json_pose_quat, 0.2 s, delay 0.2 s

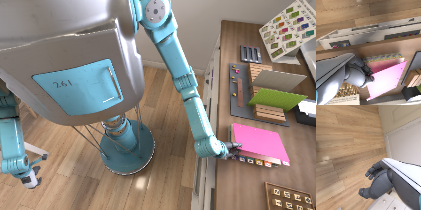R 145 -444 619, -51 -21 -84, 86 -24 -46, 40, tips 15 19 125, 21 74 125, 4 75 126. L 406 511 829, 6 99 -9, -24 10 97, 0, tips 16 -41 124, 22 -51 125, 5 -52 125. Base. Camera 471 110 1464, -51 19 -84, 34 94 0
{"right": {"position": [0.145, -0.444, 0.619], "rotation": [0.086, -0.738, -0.612, 0.272], "gripper": 0.040, "thumb": [0.015, 0.019, 0.125], "index": [0.021, 0.074, 0.125], "middle": [0.004, 0.075, 0.126]}, "left": {"position": [0.406, 0.511, 0.829], "rotation": [0.106, -0.067, 0.734, 0.667], "gripper": 0.000, "thumb": [0.016, -0.041, 0.124], "index": [0.022, -0.051, 0.125], "middle": [0.005, -0.052, 0.125]}, "base": [0.000, 0.000, 0.000]}

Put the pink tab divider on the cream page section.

{"right": {"position": [0.144, -0.444, 0.619], "gripper": 0.041, "index": [0.021, 0.074, 0.126]}, "left": {"position": [0.405, 0.512, 0.827], "rotation": [0.118, -0.081, 0.740, 0.657], "thumb": [0.020, -0.065, 0.112], "index": [0.019, -0.035, 0.117], "middle": [0.005, -0.044, 0.120]}}
